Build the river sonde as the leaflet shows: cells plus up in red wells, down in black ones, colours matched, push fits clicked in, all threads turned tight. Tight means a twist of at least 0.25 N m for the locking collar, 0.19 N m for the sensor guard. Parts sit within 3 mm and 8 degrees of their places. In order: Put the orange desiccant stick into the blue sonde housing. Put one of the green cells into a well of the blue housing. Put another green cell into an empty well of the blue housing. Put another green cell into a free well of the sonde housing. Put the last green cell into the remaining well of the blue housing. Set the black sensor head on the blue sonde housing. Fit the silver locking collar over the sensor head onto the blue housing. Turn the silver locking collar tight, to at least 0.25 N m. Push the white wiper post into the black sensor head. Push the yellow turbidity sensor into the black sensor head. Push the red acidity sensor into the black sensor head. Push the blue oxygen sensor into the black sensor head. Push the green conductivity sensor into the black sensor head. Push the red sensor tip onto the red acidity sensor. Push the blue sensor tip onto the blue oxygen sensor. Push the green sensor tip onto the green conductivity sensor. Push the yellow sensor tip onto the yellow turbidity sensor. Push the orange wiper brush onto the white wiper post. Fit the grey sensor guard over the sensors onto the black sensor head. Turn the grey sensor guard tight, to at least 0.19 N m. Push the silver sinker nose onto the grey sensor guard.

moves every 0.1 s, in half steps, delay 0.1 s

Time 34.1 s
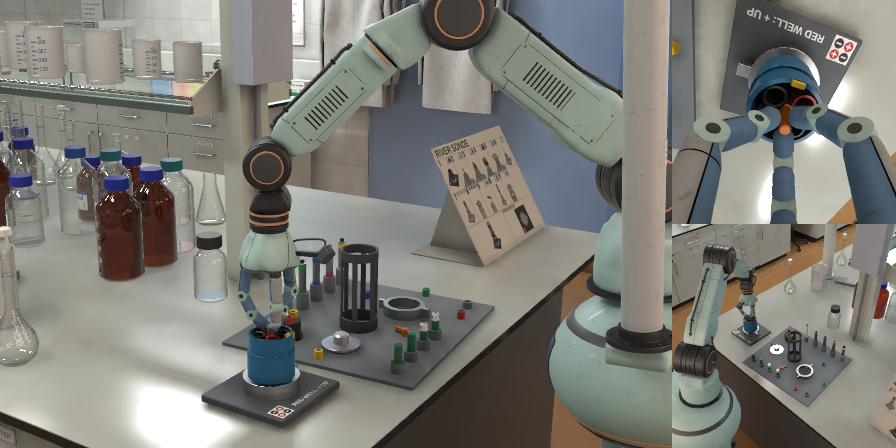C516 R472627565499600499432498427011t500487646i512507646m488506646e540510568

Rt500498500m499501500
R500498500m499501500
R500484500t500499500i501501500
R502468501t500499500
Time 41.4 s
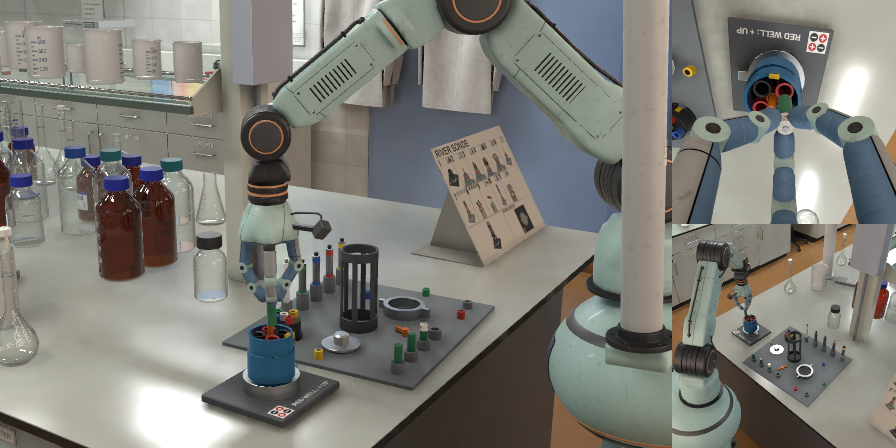C516 R473615560501600501417501444009t500489646i512506646m489507646e545505565

R501512502
hold
hold
R500500500
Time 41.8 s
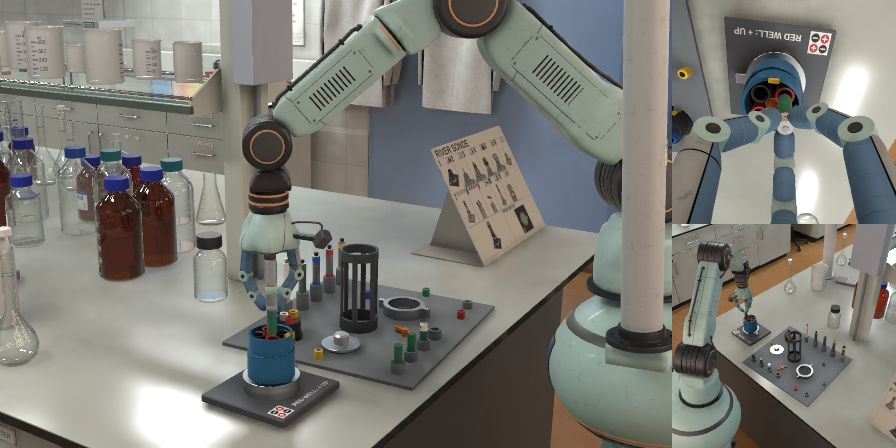C516 R474618560500600501417501444009t500489646i512506646m489507646e544506565

R500502500
R500506500499500504500
R502512501501500504500
R502516501
R500522500
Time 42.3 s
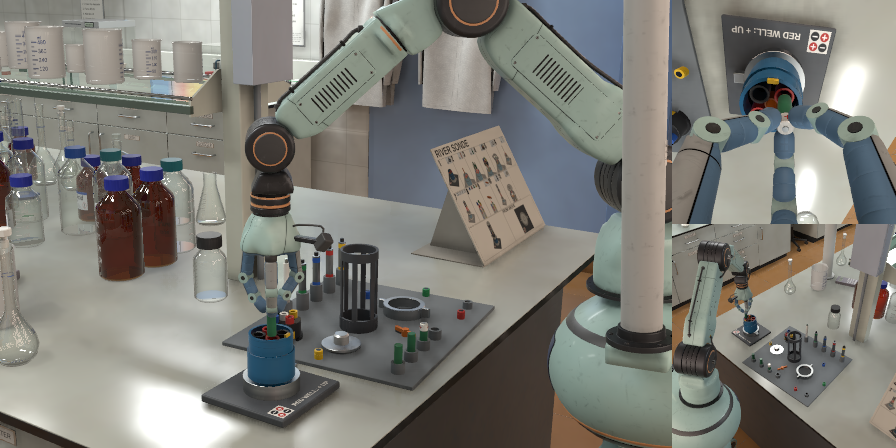C516 R474619561499600501417499444009t500489646i512506646m489507646e544506565

R500524500
R500524500
R500522500
R500516500
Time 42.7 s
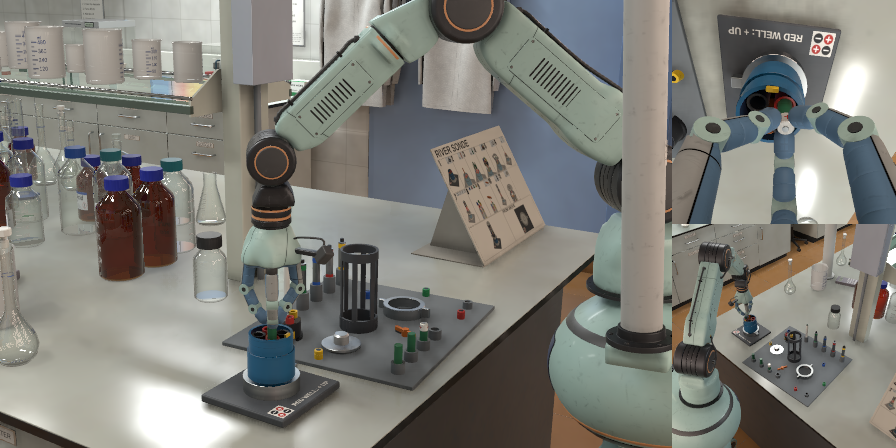C516 R474624561499600501417500444009t500489646i512506646m489507646e542508565

R500508500
Ri488493493m512493493
hold
hold
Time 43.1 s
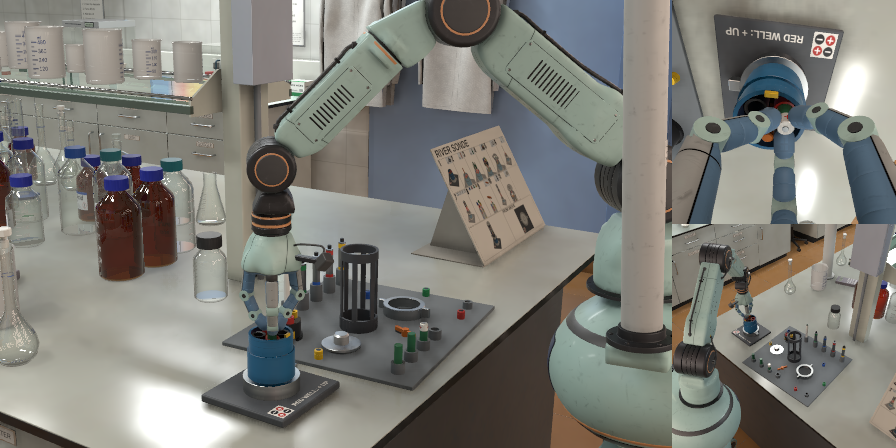C516 R474626561498600501417499444009t500489646i512506646m489507646e541509565

Rt500505498i494496497m506496497
Rt500501500i500499500m501500500
Rt500498500i502501500m498501500
Rt500496500i503502500m497502500
Ri503502500m497502500
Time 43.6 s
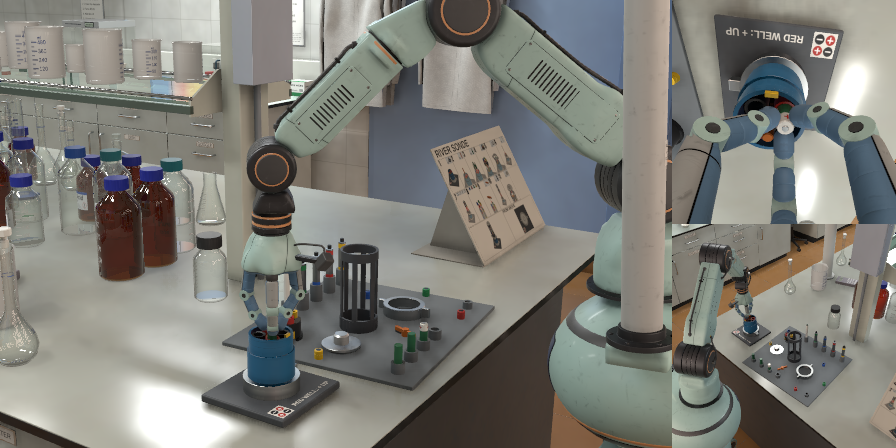C516 R474626561498600501417499444012t500487646i513507646m488507646e542509565

hold
Rt500497500
Rt500497500m499501500
R500492500i501501500m499501500
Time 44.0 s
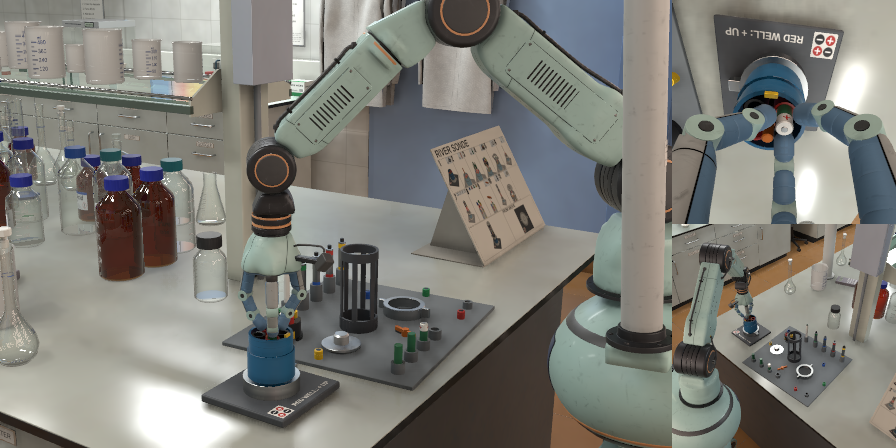C516 R474626560498600501417500444018t500484646i516508646m485509646e541509565

R500476500
R507460504
R520452511
R541458525t500499500m499500500
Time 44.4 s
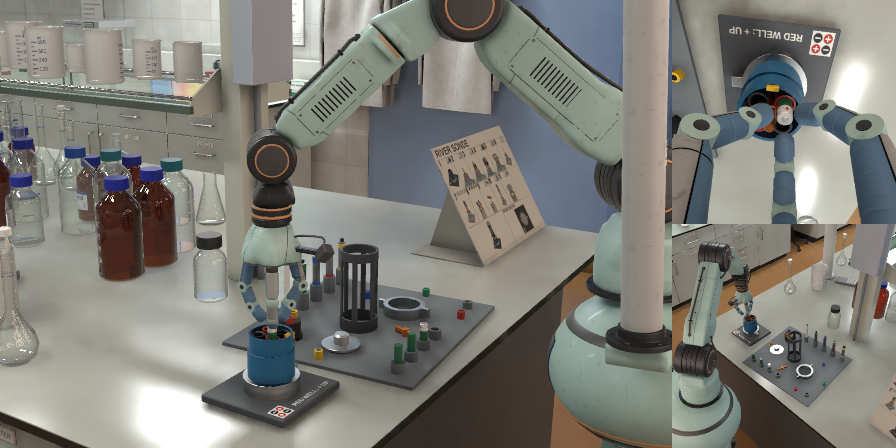C516 R474621561498600501417499444021t500481646i517509646m484510646e544507565

R566476542498502499500
R583492553t500499500
R589506556501502498500
R589516554501502498500
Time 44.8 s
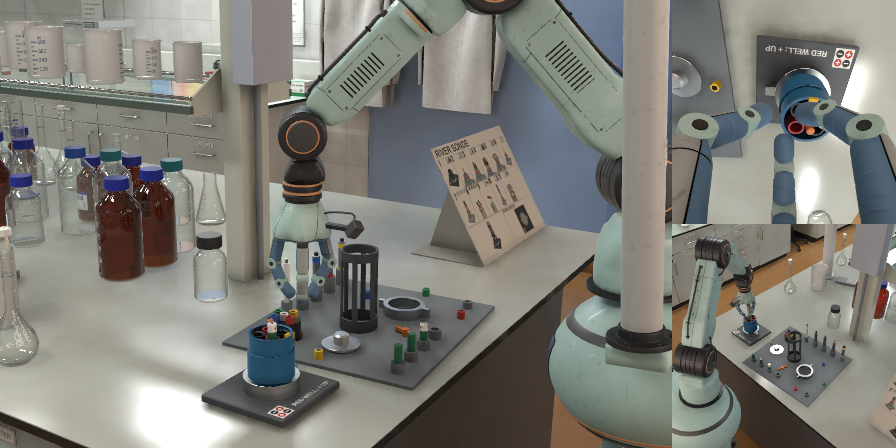C516 R487616569498600500417498444023t500481646i517509646m483510646e554497570

R591524555501502498500
R591526555501504498500
R589528554i501501500
R583534553499502498500
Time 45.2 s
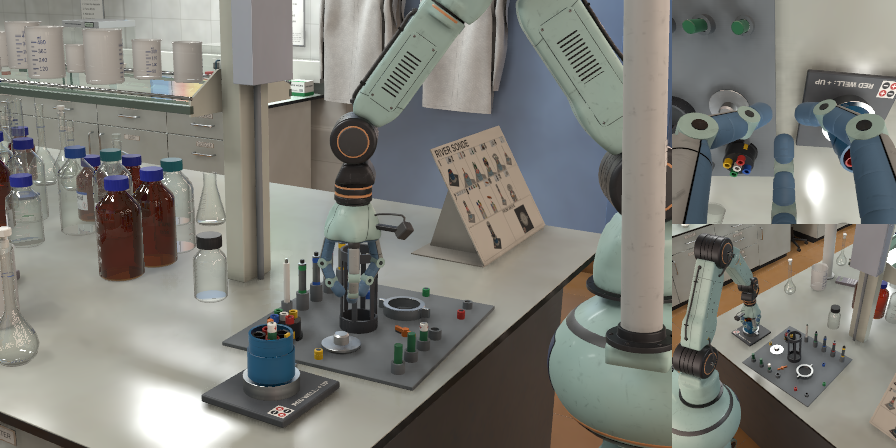C516 R507620581498600500416499446023t500480646i517509646m483510646e563491575

R580540550
R575546546501502496500
R562552539
R545552526
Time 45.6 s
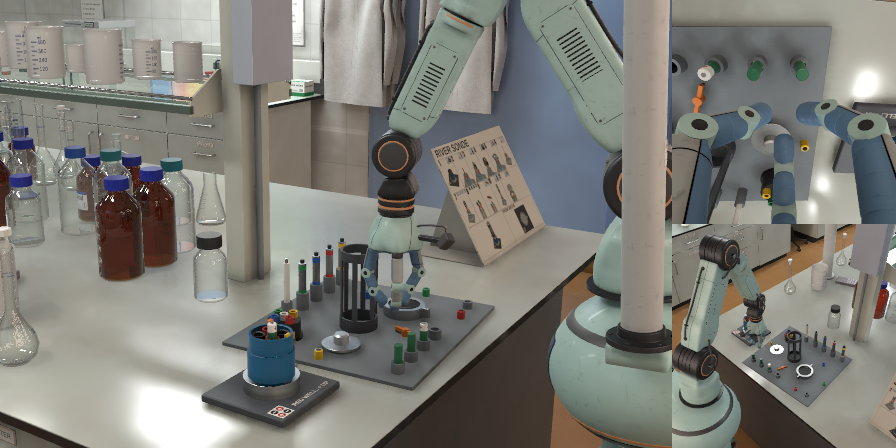C516 R524629593500600500415499447024t500480646i518510646m483510646e565491582

R525544515
R509528506
R504512501500502500500
hold
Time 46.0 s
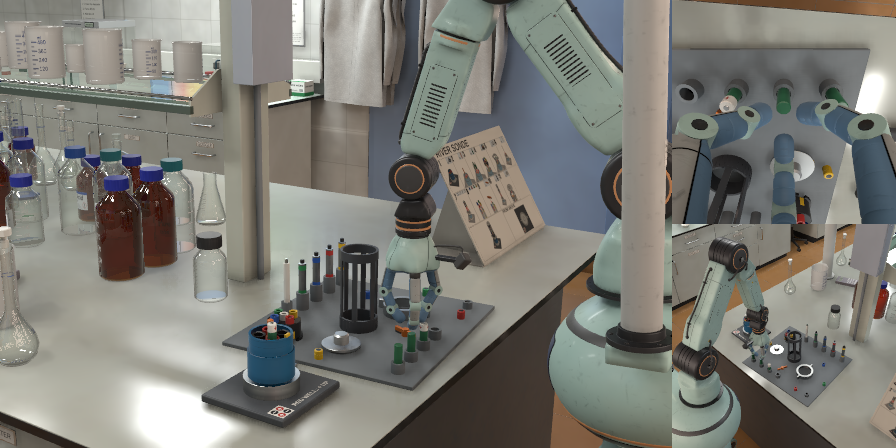C516 R531638597500600500415500447024t500480646i518510646m483510646e561495587

hold
hold
R498516501
R498530501
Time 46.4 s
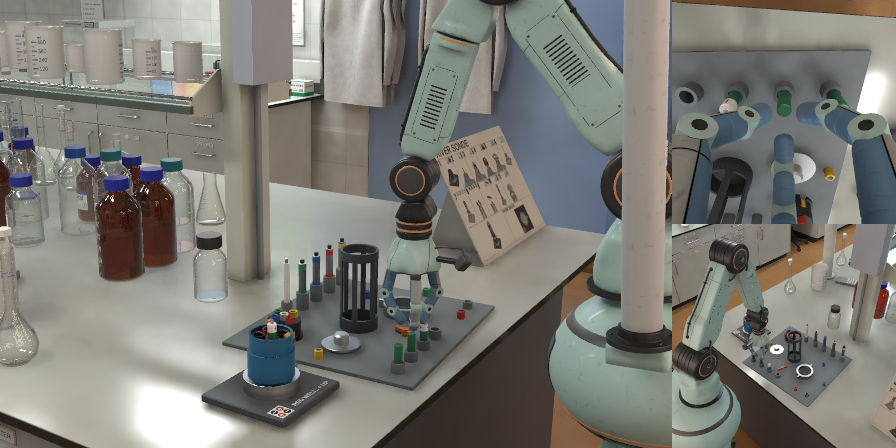C516 R531639597500600500415500448024t500480646i518510646m483510646e560495587

R500532500
R500524500
R500514500
hold
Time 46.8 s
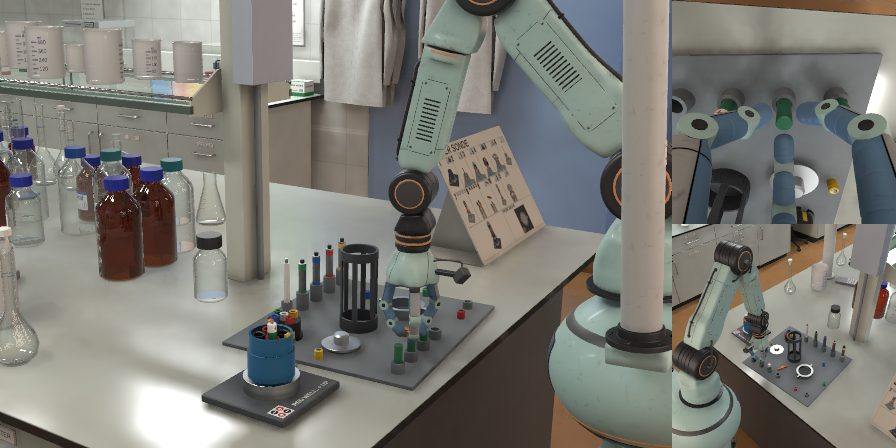C516 R531645597500600500415500448024t500480646i518510646m483510646e556500589

hold
Rt500504500i497498500m503498500
hold
Rt500504500i497498500m504498500
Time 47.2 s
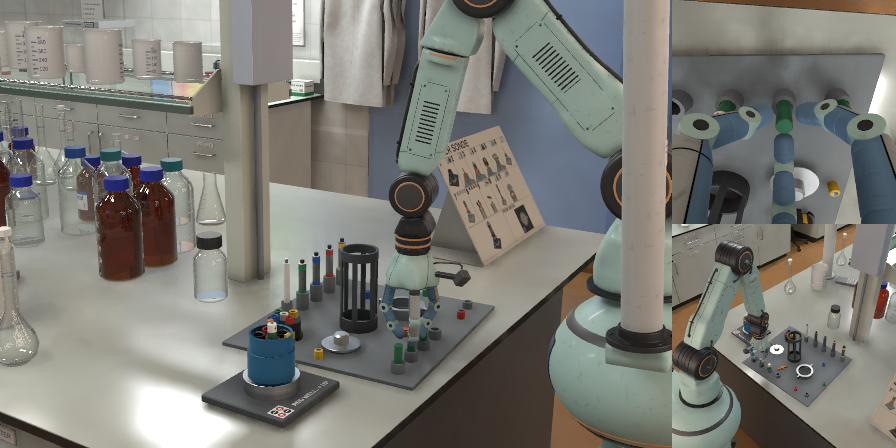C516 R531645597500600500415500448021t500482646i517509646m484509646e555500589

Rt500504500i496498500m504498500
Rt500504500m504498500
Rt500504500i496498500m504498500
Rt500501500i499500500m501500500
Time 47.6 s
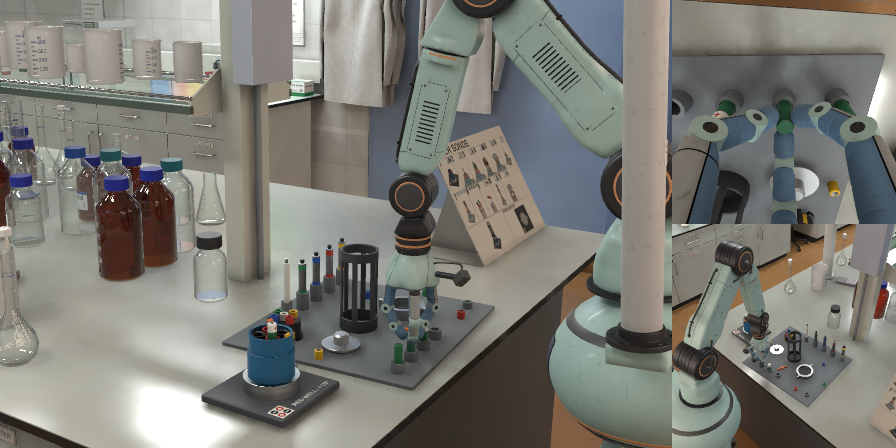C516 R531645597500600500415500448012t500487647i513508647m488507647e555500589

Rt500504498i494497497m505497497
Rt500508495i489494493m510494493
Rt500510495i487492492m513492492
R500498500t500509495
R500484500
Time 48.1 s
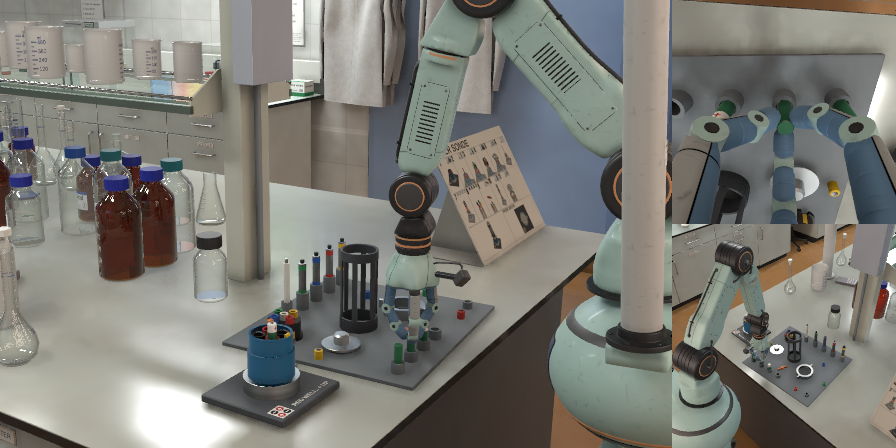C516 R531645597500600500415500448009t500488646i512507646m489506646e555500589

R500466500m512494493
R498450499
R491438496
R471432484
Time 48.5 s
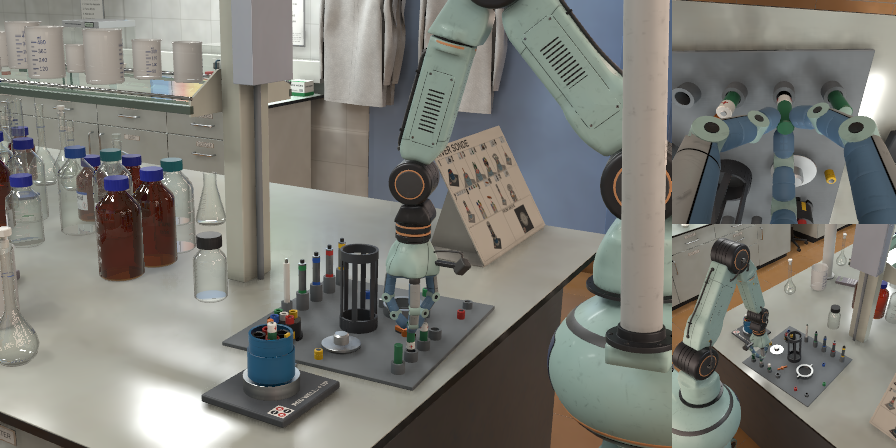C516 R530639597500600500415500448009t500488646i512507646m489506646e560495587

R450432470
R430438461
R420448456
R415458453500500500500
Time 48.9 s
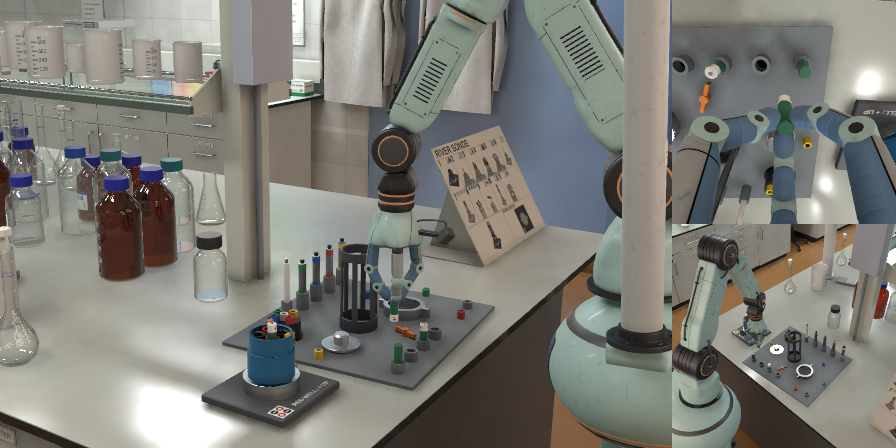C516 R521624591500600500415500448009t500488646i512507646m490506646e567489580

R411464452
R409468451500500500500
R408470449
R410476450
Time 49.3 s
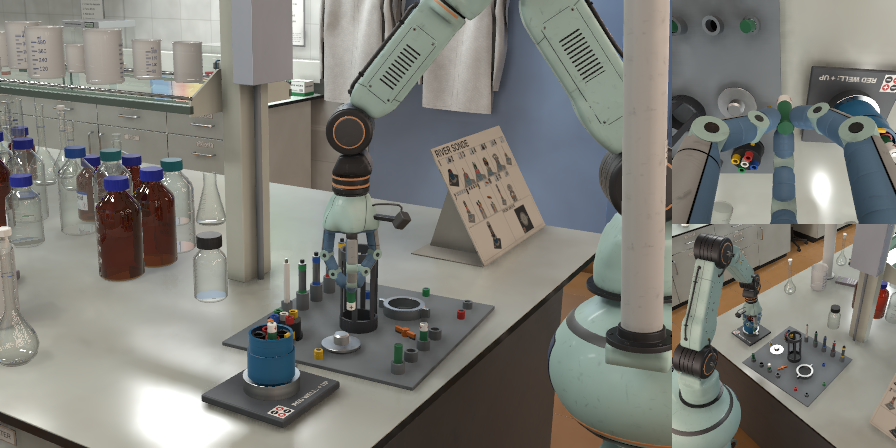C516 R502615580501600501415501448009t500488646i512507646m490506646e562492574

R414486451500500500500
R421502455
R432518461
R455528476
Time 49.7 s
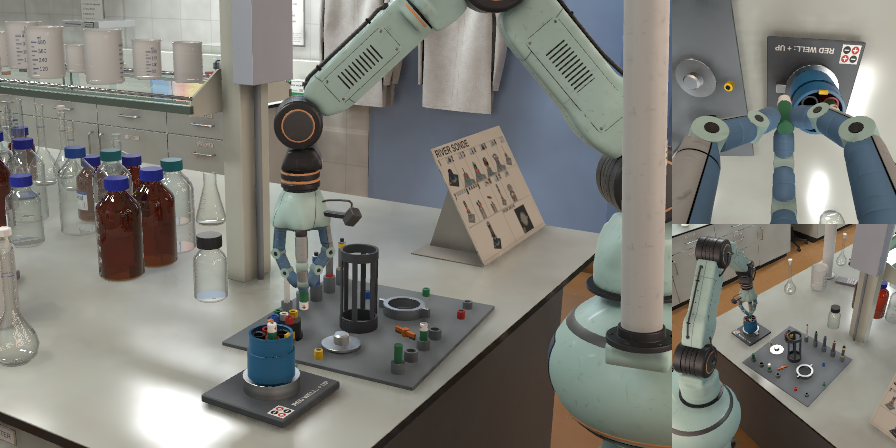C516 R483612569501600501415502448009t500488646i512507646m490506646e552499569

R478528490
R494518498
R500506500
hold
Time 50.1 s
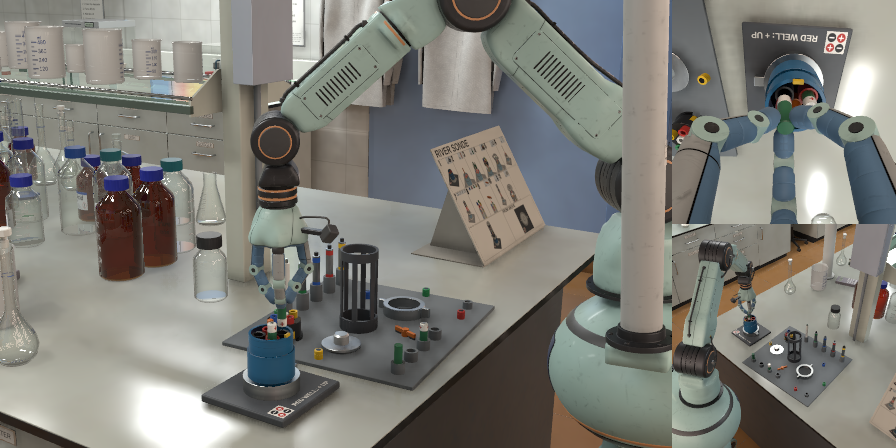C516 R477617566501600501415502448009t500488646i512507646m490506646e546504568

hold
R502504501498500501500
R501508502
R499514502498500501500
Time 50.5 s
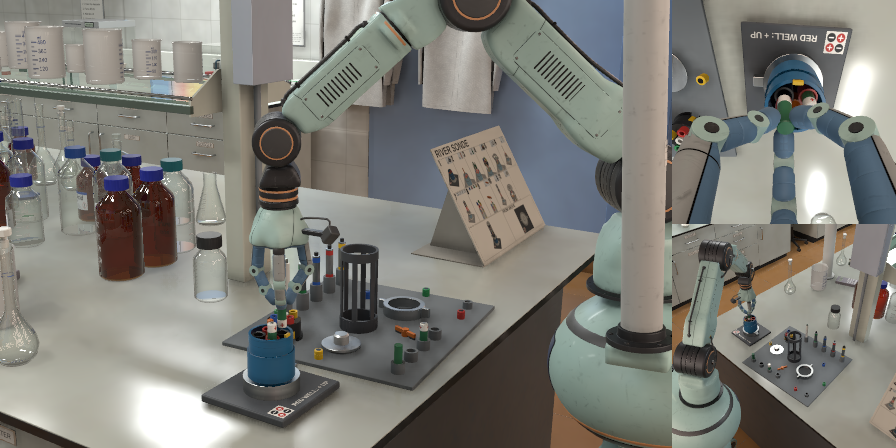C516 R477618566501600500415501448009t500488646i512507646m490506646e546504568

R500520500
R501524498
R502524501
R500524500
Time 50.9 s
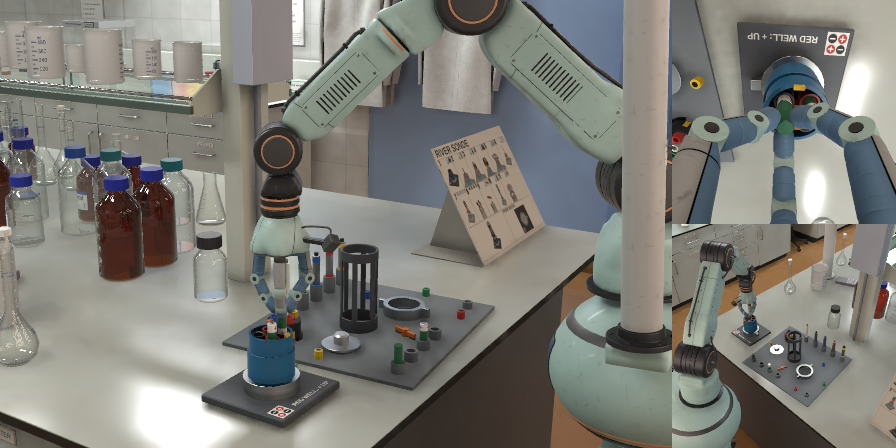C516 R477622566500600499415500448009t500488646i512507646m490506646e545506569

R500520500
R500512500
hold
hold
